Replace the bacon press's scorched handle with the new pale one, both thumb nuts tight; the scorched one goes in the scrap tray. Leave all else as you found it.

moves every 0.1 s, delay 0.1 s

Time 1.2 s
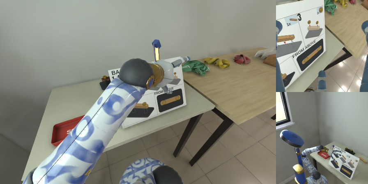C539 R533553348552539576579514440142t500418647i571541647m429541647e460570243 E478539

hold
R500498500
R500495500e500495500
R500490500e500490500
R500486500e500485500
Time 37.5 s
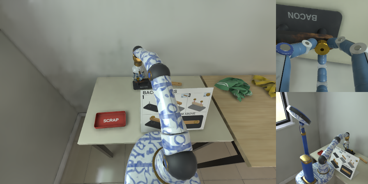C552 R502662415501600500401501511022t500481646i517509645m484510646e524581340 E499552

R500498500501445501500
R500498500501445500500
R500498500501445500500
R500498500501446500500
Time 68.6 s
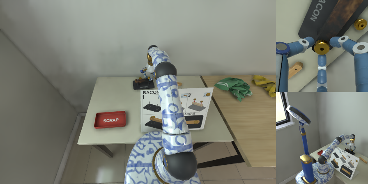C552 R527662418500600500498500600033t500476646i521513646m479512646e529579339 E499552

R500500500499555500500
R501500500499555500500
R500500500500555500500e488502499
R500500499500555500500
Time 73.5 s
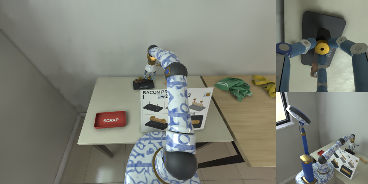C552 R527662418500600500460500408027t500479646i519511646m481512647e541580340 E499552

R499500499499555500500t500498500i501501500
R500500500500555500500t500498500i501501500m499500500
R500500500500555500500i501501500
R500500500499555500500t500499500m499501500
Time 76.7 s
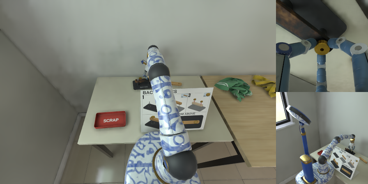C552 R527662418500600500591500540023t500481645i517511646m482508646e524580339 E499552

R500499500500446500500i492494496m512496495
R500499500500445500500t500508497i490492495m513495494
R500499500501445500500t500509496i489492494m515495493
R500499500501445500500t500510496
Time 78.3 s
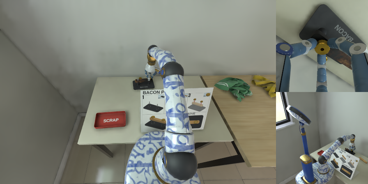C552 R527662418500600500412500453023t500481646i517510646m483509646e539579340 E499552

R500498500501445500500
R500498500501445500500
R500498500501445500500i487492492
R500498500501449500500
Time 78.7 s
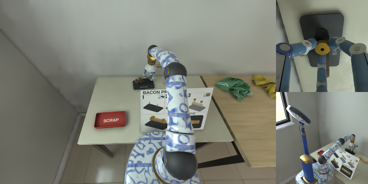C552 R527662418500600500463500407023t500481646i517510646m483509646e541580340 E499552

R500498500500468500500
R500498500500488500500
hold
hold
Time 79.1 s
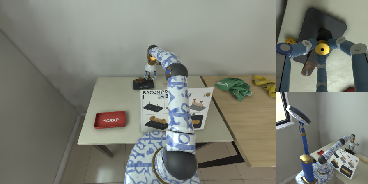C552 R527662418500600500501500400023t500481646i517511646m483509646e543581341 E499552

Rt500507497i491493495m512496495
R500498499500503500500t500502499i497498498m504499498
R500498499500512500500t500499500i501500500m499500500
R500498499500523500500t500499500i501501500m499501500
R500498500500537500500t500499500i501501500m499501500
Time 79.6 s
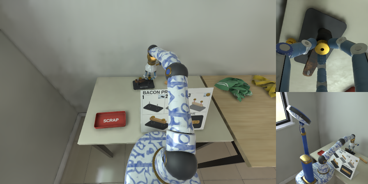C552 R527662418500600500494500400025t500480646i518511646m482510647e543581340 E499552

R500499500499549500500t500498500i501502500m498501500
R500500500499554500500i502501500
R500500500499555500500i501501500m498501500
R500500499500555500500t500498500i501500500
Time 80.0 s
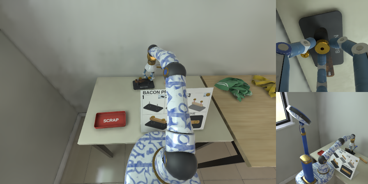C552 R527661418500600500427500431030t500478646i520513646m480511647e539580340 E499552

R500500499500554500500i501500500m499501500
R500500500499555500500t500498500
R500500500499555500500i501500500e488501500
R500501500499555500500
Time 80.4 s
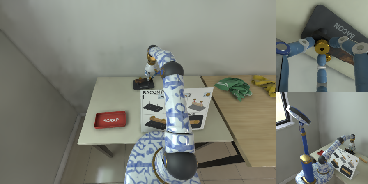C552 R527661418500600500400500494032t500476646i520513646m479512647e537579340 E499552

R500500500500555500500
R500500500500555500500
R500500500500555500500
R500499500499555500500
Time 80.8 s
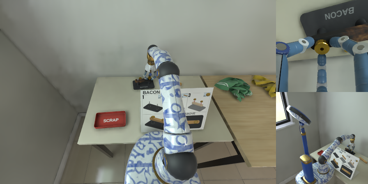C552 R527661418500600500434500575033t500475646i521513646m479512647e531578340 E499552

R500499500499555501500
R500500500500555500500
R500501499500555500500
R500500499500555500500
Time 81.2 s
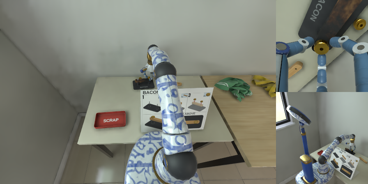C552 R527661418500600500498500600033t500475646i521513646m479512647e529579340 E499552

R500500500499555500500
R500500500499555500500
R500501500500555500500
R501500500500555500500
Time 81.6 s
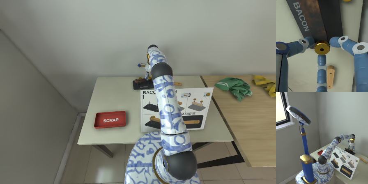C552 R527661418500600499571500570033t500475646i521513646m479512647e526580339 E499552

R500499500500552500500
R500500500500533500500
R500500500500512500500
hold
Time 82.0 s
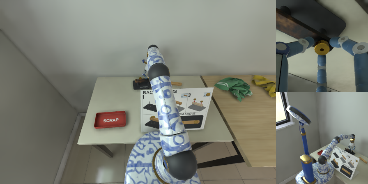C552 R527661418500600500600500508033t500475646i521513646m479512647e523580339 E499552

R501499500500500500500
Rt500502501i499499501m503499500
R500500500500499500500t500504501i497498501m505498500
R500500500500498500500t500504500
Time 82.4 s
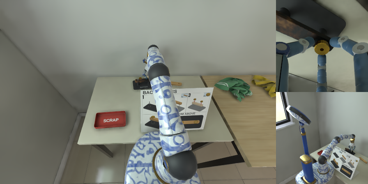C552 R527661418500600500600500509030t500477647i520512647m481511647e523580339 E499552

R500500500500498500500t500501499i499499499m501499499
R501499500500496500500t500504498i495497497m505497497
R500500500500488500500t500508497i491494495m510494495
R500500500500479500500t500505498i494496497m507496497
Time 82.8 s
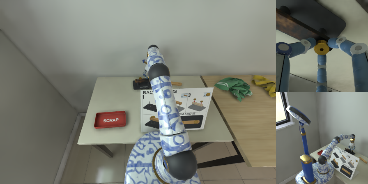C552 R527661418500600500599500514025t500479646i517510646m483510646e523580339 E499552

R500499500501465500500t500506498i494496498m508496497
R500499500501452500500t500506498i493495497m509495496
R500499499500446500500t500508497i491494496m511495495
R500499500500445500500t500509496i490493495m512494494
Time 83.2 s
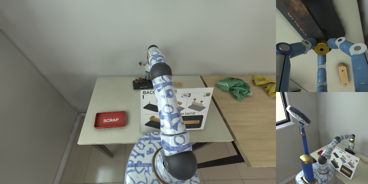C552 R527661418500600500576500565023t500480646i516510646m483509646e525579339 E499552

R500499500500445500500t500510496i488492494m514493493
R500499500501444500500
R501499500501445500500
R500498500500445500500t500510495m514493493e505499500
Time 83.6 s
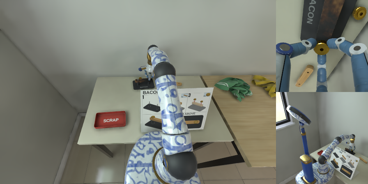C552 R527662418500600500506500600022t500481646i516510646m483509646e529579339 E499552

R500498500500445500500
R500499500501445500500
R501498500501445500500
R501498500500445500500
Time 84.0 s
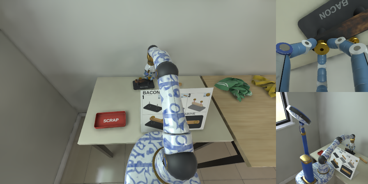C552 R527662418500600500425500566022t500481646i516510646m484509646e532578340 E499552

R500498500500445500500
R501498500501445500500
R500498500501445500500
R500498500501445500500
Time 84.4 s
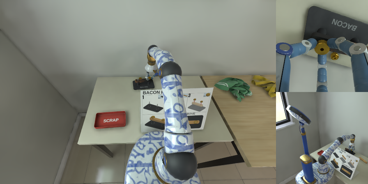C552 R527662418500600500400500492022t500481645i516510646m484510646e536579340 E499552

R500498500501445500500
R501498500501445500500
R501498500501445500500
R501498500501445500500
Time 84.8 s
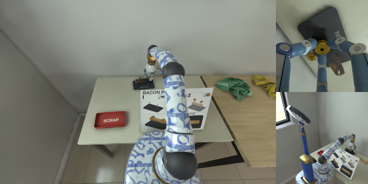C552 R527662418500600500437500422022t500481645i516510646m484510646e540580340 E499552

R500498500501445500500
R500498500501449500500
R500498500501468500500
R501498500500487500500i488491493
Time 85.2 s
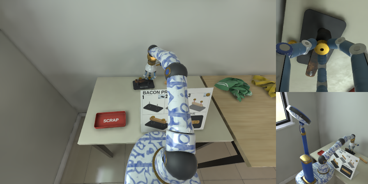C552 R527662418500600500496500400022t500481645i516510646m484510646e542581340 E499552

hold
R500498500
Rt500508497i490493494m512493494
R500498499500501500500t500504499i496497498m505497498
R500498499500502500500t500499500i500501500m499500500
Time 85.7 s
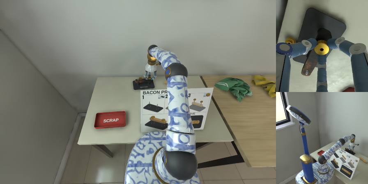C552 R527662418500600500502500400022t500481646i516510646m483509646e543581341 E499552

R500498500500510500500i501501500m499501500
R500499500500521500500t500499499i501501500m499501500
R500500500500534500500t500498500i502501500m499501500
R500500500500545500500t500498500m498501500
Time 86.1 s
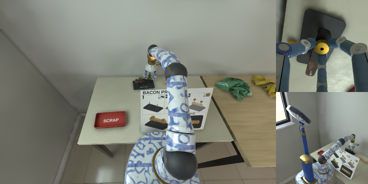C552 R527662418500600500486500401026t500479646i518511646m482511647e542581341 E499552

R500500500499551500500
R500500500499552500500i501501500
R500500500499553500500t500499500i502501500m499501500
R500499500500552500500m499501500
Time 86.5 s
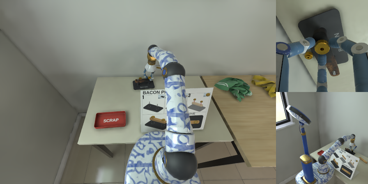C552 R527662418500600500425500433030t500477646i519512646m480512647e539580340 E499552

R500500500500552500500t500498501
R500500499499552500500m499500500
R500500500499553500500
R500500500499553500500i501500500
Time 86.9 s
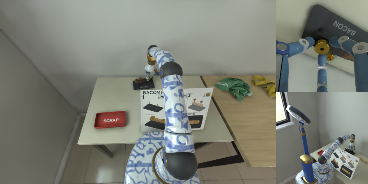C552 R527662418500600500400500504033t500475647i521512646m479512647e536579340 E499552

R500500500499552500500
R500500500500553500500
R500500499500553500500
R500500499500552500500
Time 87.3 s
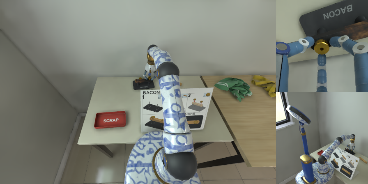C552 R527662418500600500439500579034t500475647i522512646m479512647e532579340 E499552

R500500500500553500500
R500500501499553500500
R500499500499553500500
R501500500500552500500
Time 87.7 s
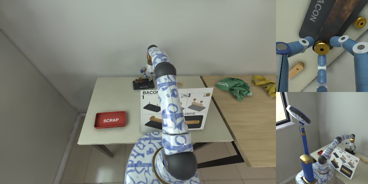C552 R527662418500600500501500600034t500475647i522512646m479512647e529579340 E499552

R500500499500552500500
R500500499500551500500
R500500500500536500500
R500500500500515500500
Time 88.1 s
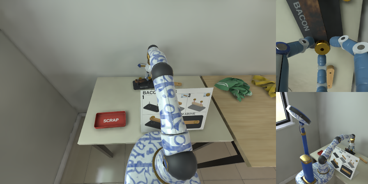C552 R527662418500600500570500571034t500475647i522512646m479512647e526580339 E499552

hold
hold
R500499500500499500500t500505500i497498501m504498500
R500499500500498500500t500506500i496498500
